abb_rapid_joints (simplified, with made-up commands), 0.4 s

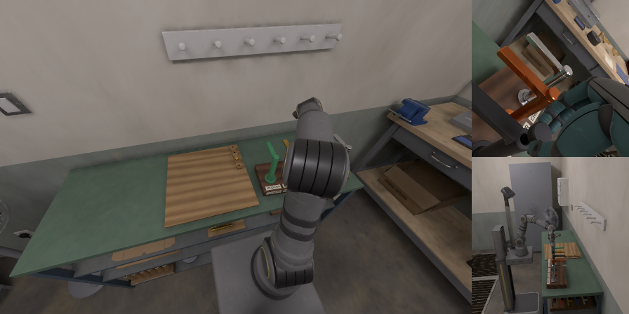R joints 8 12 -28 97 -32 57 75, 391 -310 233, -1 1 -100, -9 -100 -1, 18, tips 12 22 104, 18 54 106, 4 53 106. Torso joints 577. Base. Camera 16 137 688, 65 -18 -73, -26 -97 0
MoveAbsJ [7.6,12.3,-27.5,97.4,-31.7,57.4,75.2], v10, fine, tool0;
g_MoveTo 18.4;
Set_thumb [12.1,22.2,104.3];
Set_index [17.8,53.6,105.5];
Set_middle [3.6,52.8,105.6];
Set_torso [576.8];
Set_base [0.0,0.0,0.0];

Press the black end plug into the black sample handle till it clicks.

MoveAbsJ [7.4,12.5,-27.6,98.0,-32.0,56.8,75.8], v10, fine, tool0;
g_MoveTo 3.0;
Set_thumb [13.2,33.5,101.3];
Set_index [16.9,46.2,103.2];
Set_middle [3.8,48.4,103.9];
